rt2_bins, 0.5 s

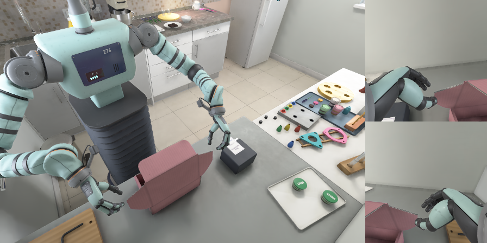R 497 -198 210, 30 58 -75, 91 -41 5, 26, tips 13 20 104, 18 59 106, 3 59 105. L 548 175 210, 14 -64 -76, -99 -14 -5, 26, tips 13 -20 104, 18 -58 105, 3 -59 105. Base. Camera 797 -199 775, -53 46 -71, 65 76 0

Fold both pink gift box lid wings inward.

0 138 149 102 128 128 128 190 128 131 128 128 126 128 128 127 128 133 106 102 126 128 126 189 128 125 128 128 130 128 128 131 129 128 128 128
